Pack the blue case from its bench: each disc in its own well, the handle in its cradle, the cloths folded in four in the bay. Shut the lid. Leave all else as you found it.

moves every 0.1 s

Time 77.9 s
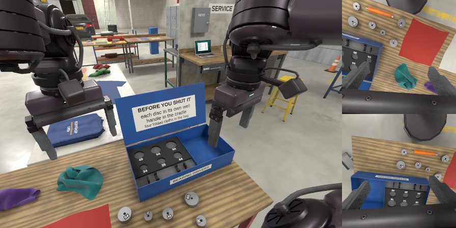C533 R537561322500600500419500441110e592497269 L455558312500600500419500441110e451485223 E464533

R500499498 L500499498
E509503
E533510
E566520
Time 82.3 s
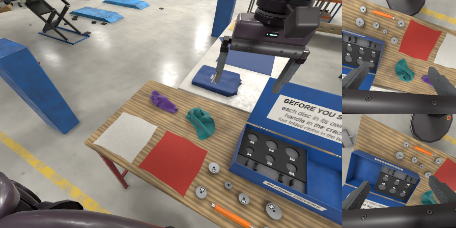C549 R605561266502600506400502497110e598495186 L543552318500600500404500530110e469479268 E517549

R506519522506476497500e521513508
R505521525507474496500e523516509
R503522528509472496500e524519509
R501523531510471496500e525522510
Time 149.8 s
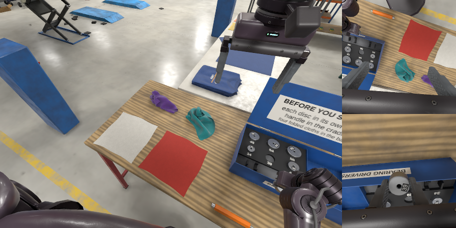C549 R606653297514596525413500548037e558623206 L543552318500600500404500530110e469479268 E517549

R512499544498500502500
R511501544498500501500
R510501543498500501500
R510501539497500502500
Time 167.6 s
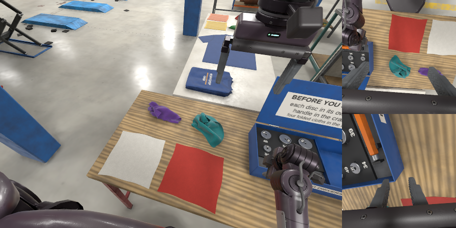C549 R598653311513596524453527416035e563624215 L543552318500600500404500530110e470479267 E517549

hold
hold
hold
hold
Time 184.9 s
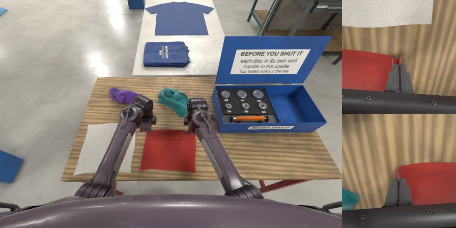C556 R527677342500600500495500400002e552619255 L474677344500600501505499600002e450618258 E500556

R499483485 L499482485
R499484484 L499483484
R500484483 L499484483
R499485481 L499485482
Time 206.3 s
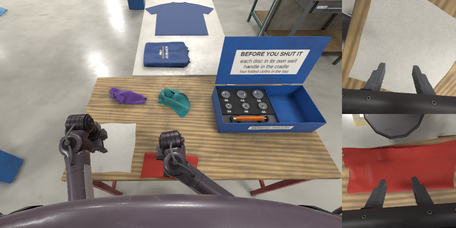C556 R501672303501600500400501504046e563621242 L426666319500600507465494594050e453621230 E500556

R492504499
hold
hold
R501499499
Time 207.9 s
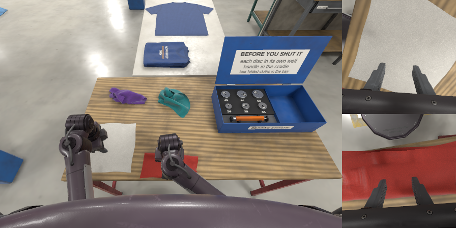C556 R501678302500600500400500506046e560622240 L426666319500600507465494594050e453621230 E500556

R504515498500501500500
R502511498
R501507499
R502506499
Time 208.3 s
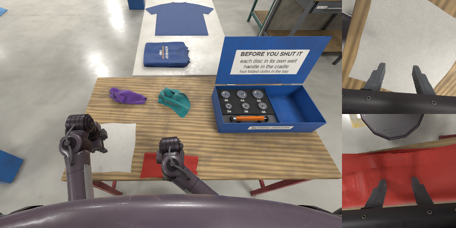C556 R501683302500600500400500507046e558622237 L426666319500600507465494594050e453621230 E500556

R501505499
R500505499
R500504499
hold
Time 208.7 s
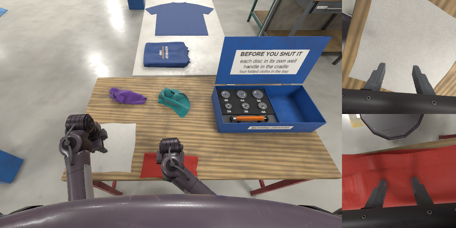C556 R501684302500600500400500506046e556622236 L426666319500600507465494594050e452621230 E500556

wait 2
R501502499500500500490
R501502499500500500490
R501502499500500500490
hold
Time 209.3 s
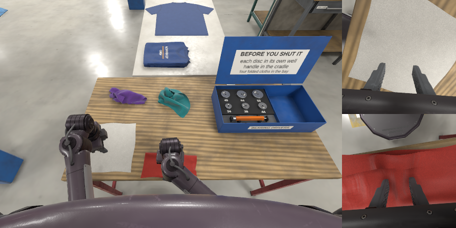C556 R501684302500600500400500506037e556622236 L426666319500600507465494594050e452621230 E500556

R502502499500500500504
hold
R502502498500500500497
hold
hold
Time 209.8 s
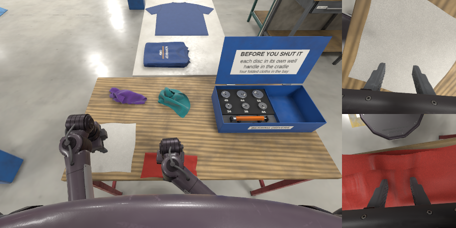C556 R501684302500600500400500506041e556622236 L426666319500600507465494594050e453621230 E500556

hold
R501502499500500500490
hold
R501502499500500500504
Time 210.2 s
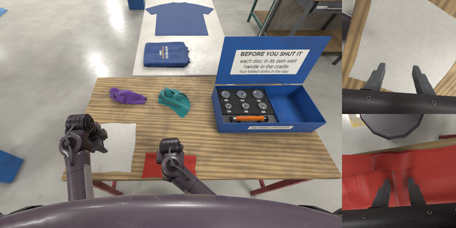C556 R501684302500600500400500506031e556622236 L426666319500600507465494594050e452621230 E500556

hold
R502502499500501500497
hold
R502502499500500500500
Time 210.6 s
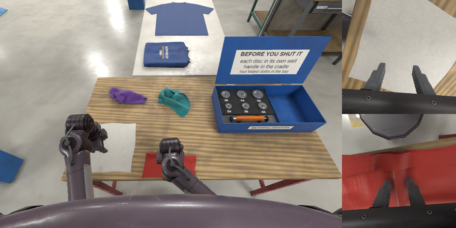C556 R501684302500600500400500507028e556622236 L426666319500600507465494594050e453621230 E500556

hold
hold
hold
R501502498500500500493
hold
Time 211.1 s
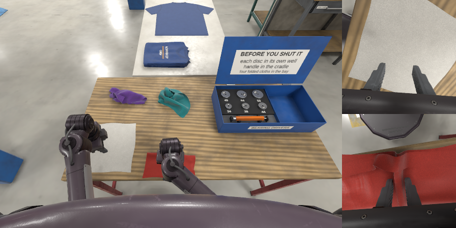C556 R501684302500600500400500506021e556622236 L426666319500600507465494594050e452621230 E500556

hold
hold
R501502499500500500495
hold
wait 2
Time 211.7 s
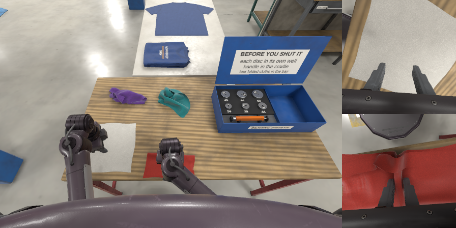C556 R501684302500600500400500506016e556622236 L426666319500600507465494594050e452621230 E500556

R502502498500500500494
hold
hold
hold
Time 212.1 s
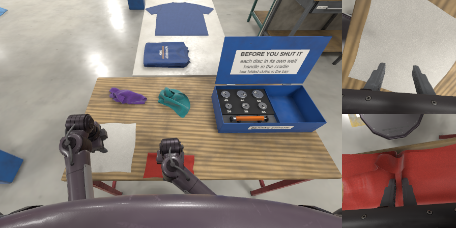C556 R501684302500600500400500506012e557622236 L426666319500600507465494594050e453621230 E500556

R501502499500500500494
R501502499500500500494
hold
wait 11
R502498499
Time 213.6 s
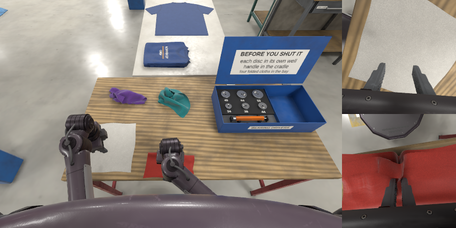C556 R501684302500600500400500506009e556622236 L426666319500600507465494594050e452621230 E500556

R502493499
R501488500
R501487500
R501487500
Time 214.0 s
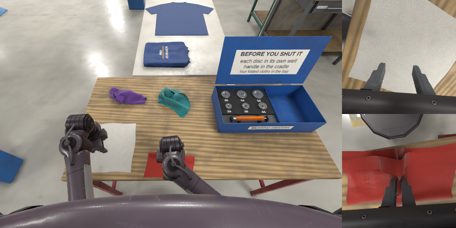C556 R502679302500600500400500506009e559622237 L426666319500600507465494594050e453621230 E500556

R500487500
R500487500
R501489499
R501494499
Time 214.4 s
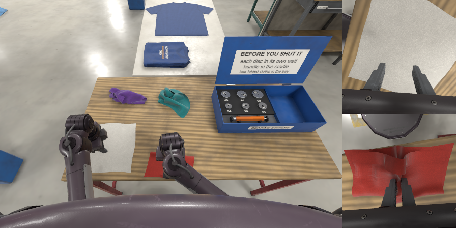C556 R501674303500600500400500506009e562622240 L426666319500600507465494594050e453621230 E500556

hold
hold
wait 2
R501495501502501500500
R501490502503501500500
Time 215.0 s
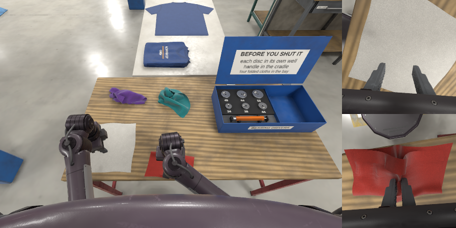C556 R501674303500600501400500507009e562622241 L426666319500600507465494594050e453621230 E500556

R501487503504500500500
R500486503505499500500
R501486503505500500500
R501487503504500500500
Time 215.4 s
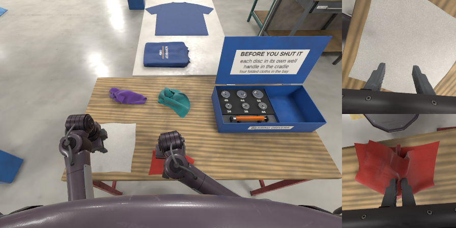C556 R501668305500600508400499507009e567621245 L426666319500600507465494594050e453621230 E500556

R500486503505500500500
R500486503505500500500
R501487503504500500500
R501489502504500500500
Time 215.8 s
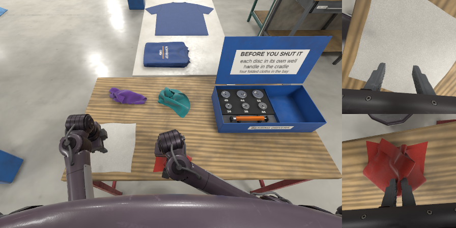C556 R501662306500599515400499506009e571619250 L426666319500600507465494594050e453621230 E500556

R501493501
hold
hold
hold
hold
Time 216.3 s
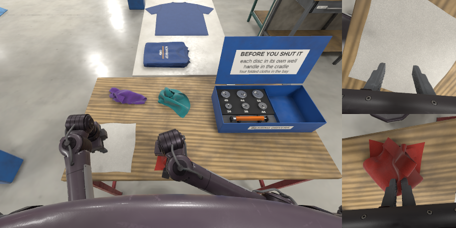C556 R501660307500599517400499506009e572619251 L426666319500600507465494594050e453621230 E500556

hold
R500504504499500500500
R500509510497500500500
R500512513496500500500
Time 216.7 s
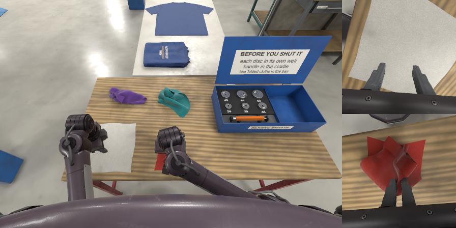C556 R501663310500599514400499507009e569620250 L426666319500600507465494594050e452621230 E500556

R500513514496500500500
R501514515496500500500
R501514514496500500500
R501515513496500500500
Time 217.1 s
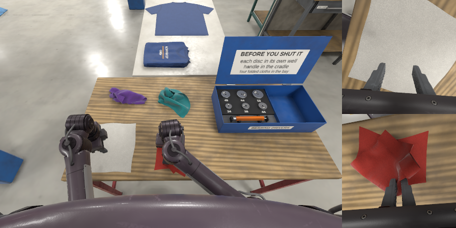C556 R501670317500600507400500507009e559621248 L426666319500600507465494594050e453621230 E500556

R501516512497500500500
R501517511497500500500
R501517511497500500500
R500515509497500500500
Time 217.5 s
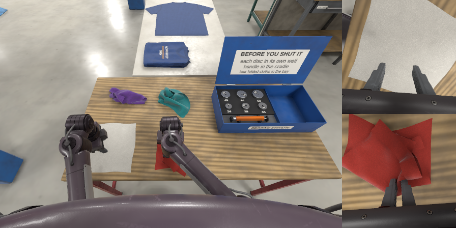C556 R501678322500600501400500506009e551620248 L426666319500600507465494594050e453621230 E500556

R500512507
R501506504499500500500
R501501500
hold
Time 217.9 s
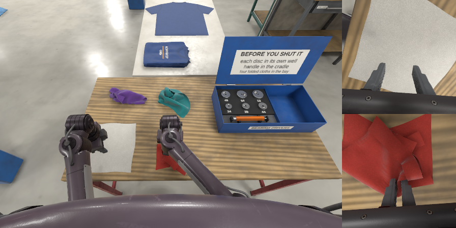C556 R501680324500600500400500506009e547620250 L426666319500600507465494594050e453621230 E500556

hold
hold
R501500499500500500525
hold
hold
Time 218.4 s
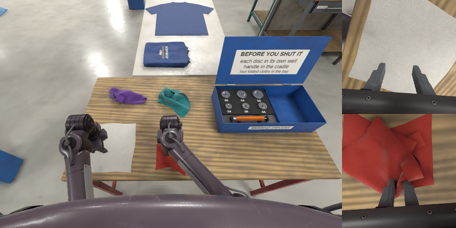C556 R501680324501600500400501506023e547620250 L426666319500600507465494594050e453621230 E500556

hold
hold
hold
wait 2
R503492499503498502500 L503499498501499500478
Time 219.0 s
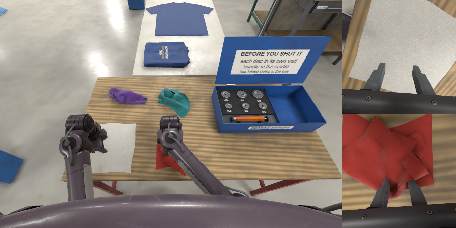C556 R501680324500600500400500506034e547620250 L426666319500600507465494593050e453621230 E500556

R505484499505497503500 L507500497
R507479497506495503500 L511499495500499500500
R510479495506493503500 L512499494500499500500
R512484492506490502500 L515500494500499500500
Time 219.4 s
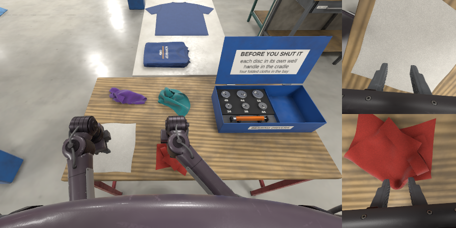C556 R505672323495599509400495496034e554621244 L431666317500600507463493593034e453621227 E500556

R514490491505487501500 L517500493501498500500
R515494490504485500500 L520499492501497500500
R517496489504484499500 L522500491
R518497488504484499500 L523500491501498499500
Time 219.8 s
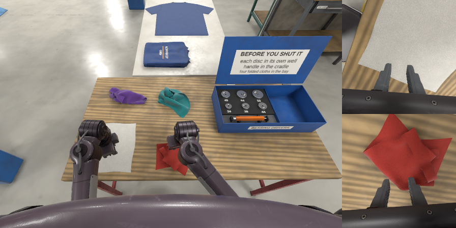C556 R511669318493599514404497473034e560622236 L439666314500600508460493591028e451620221 E500556

R518497488504484499500 L524500490501497499500
R518497488504484499500 L524500490500497500500
R517497488504484499494 L524501490500497500500
R516498488502484498500 L523500491501497500500
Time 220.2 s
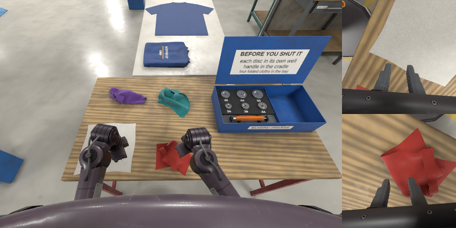C556 R519668313490598518414500450034e563621225 L450666310500600509456492589028e447619216 E500556

R515498489501484497500 L523500491501497499500
R515498490500485496500 L523500491501497499500
R515499490500485495500 L523500491
R514499489500484495500 L521500491500498500500
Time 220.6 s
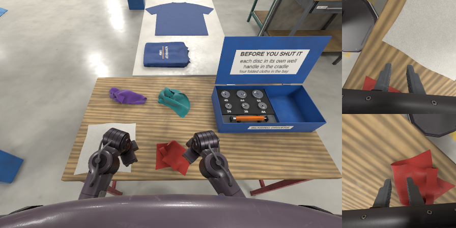C556 R525668309492598516429505430028e566619219 L460667307500600510452491588028e440618213 E500556

R514498489500484495500 L518500492500497499500
R514498490499485495500 L515500494
R512498491499487496500 L512500495500499500500
R510499493500490497500 L509500496
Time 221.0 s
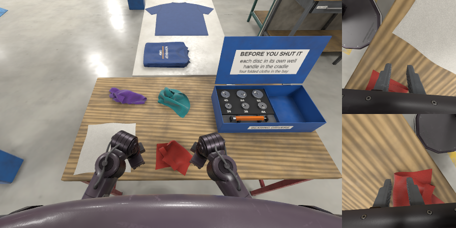C556 R531667305496599513446509416028e569618216 L466667304500599510450491586028e436618214 E500556

R506499495500492498500 L507500496501499500500
R503499497
hold
hold
R500500499
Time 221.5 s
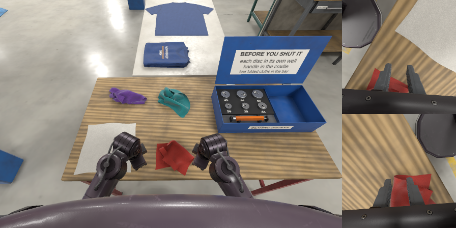C556 R532667304496599513450510414028e570617214 L467667304500599511449490586028e434617214 E500556

hold
hold
hold
R499500499
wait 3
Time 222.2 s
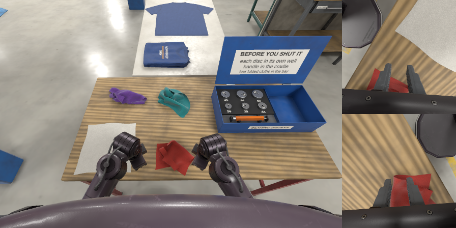C556 R532667304496599513450510414028e570617214 L467667304500599511449491586028e434617214 E500556

R499500498500503500495
R498501497500506501500
R496503497500509502500
R494504496500512502500
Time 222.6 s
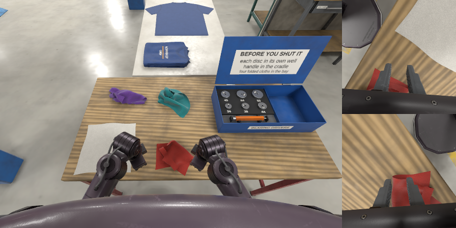C556 R531668304496599513441508420023e570617214 L467667304500599511449491586028e434617214 E500556

R493504495500515502500
R493504495500516503500
R493505496500516503500
R493505495500515503500
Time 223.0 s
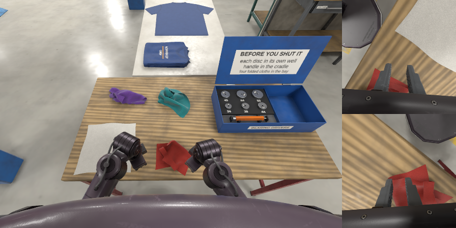C556 R528670302495599514423506436023e572617215 L467667304500599511449491586028e434617214 E500556

R493505495500515503500
R493505495500516503500
R493504495500516503500
R493504495500515503500
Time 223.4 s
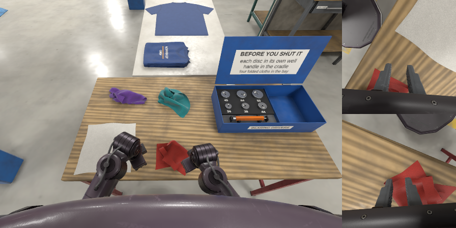C556 R524673300494599515410501457023e573617215 L467667304500599511449491586028e434617214 E500556

R493505496500515503500
R493505496500516502500e495503504
R494504496498516501500e498504509
R495504496497515501500e501503512
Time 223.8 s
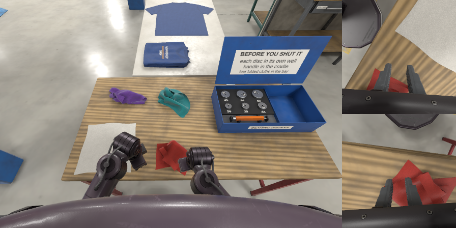C556 R522675299495599515402498480023e572618217 L467667304500599511449491586028e434617214 E500556

R496504496497515500500e501503513
R496504496496515500500e500503514
R496504496496515500500
R496503496496516500500
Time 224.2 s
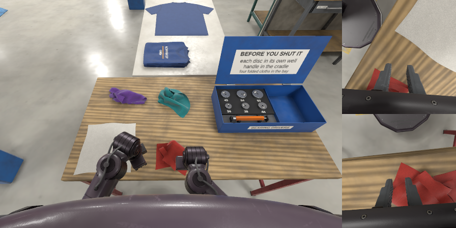C556 R520677297498599510400498503023e572619222 L467667304500599511449491586028e434618214 E500556

R496503496496516500500
R496504496496515500500
R496504496496515500500
R495503496496515500500
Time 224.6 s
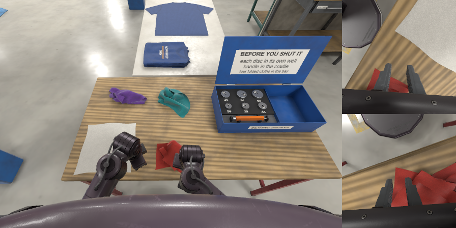C556 R518679296500600504404499528023e571620227 L467667304500599511449491586028e434618214 E500556

R496503497497513500500
R497503497497512500500
R498503497498508500500
R499503499499504500500
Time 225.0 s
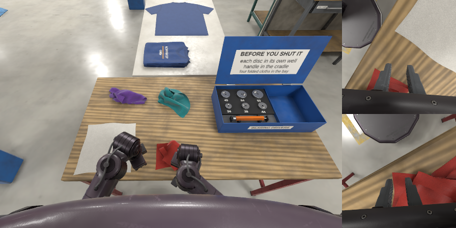C556 R517680295501600500409500542023e569621229 L467667304500599511449491586028e434617214 E500556

R499504499
R500505499500501501500
R500506499
R500506498
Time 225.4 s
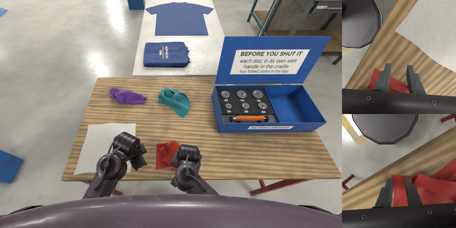C556 R516683295500600500410500543023e565621227 L467667304500599511449491586028e434617214 E500556

R501506499
R501506499
hold
hold
hold
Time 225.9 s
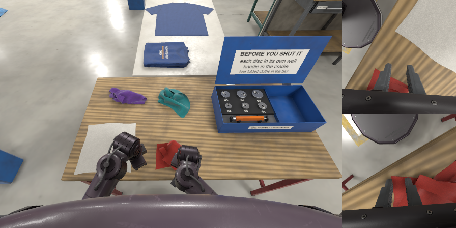C556 R516684295500600500410500543023e564621226 L467667304500599511449491586028e434618214 E500556

R500502499500500499492
hold
hold
hold
